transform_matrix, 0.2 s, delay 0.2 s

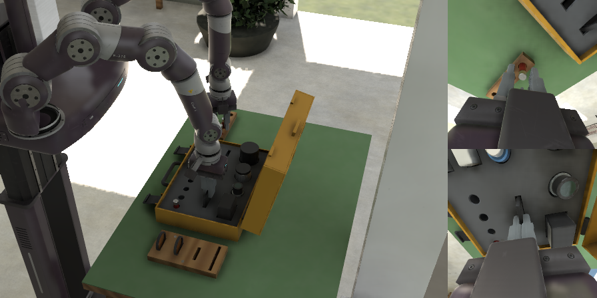R 415 8 71, 0 -1 -100, 100 -5 0, 5. L 355 332 50, 0 0 -100, -89 -46 0, 29. Base. Camera 773 -1083 1177, -21 74 -64, 96 28 0
right matrix: 0.049 0.999 -0.001 0.415 0.999 -0.049 -0.005 0.008 -0.005 -0.001 -1.000 0.071; gripper: 0.005
left matrix: 0.462 -0.887 -0.002 0.355 -0.887 -0.462 0.001 0.332 -0.001 0.001 -1.000 0.050; gripper: 0.029
base: 0.000 0.000 0.000

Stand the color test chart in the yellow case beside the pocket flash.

right matrix: 0.048 0.999 0.002 0.415 0.999 -0.048 -0.003 0.009 -0.003 0.002 -1.000 0.063; gripper: 0.000
left matrix: 0.462 -0.887 -0.002 0.355 -0.887 -0.462 0.005 0.332 -0.006 0.000 -1.000 0.050
